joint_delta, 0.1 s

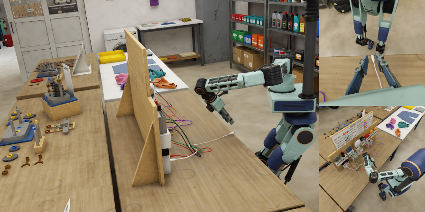R joints -80 83 -79 100 56 99 126, 330 175 97, -47 -33 -82, -58 81 0, 28. Torso joints 361. Base. Camera 299 1942 855, 22 -91 -34, -98 -20 -10

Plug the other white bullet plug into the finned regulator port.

R511507511509513493509500 B500500500
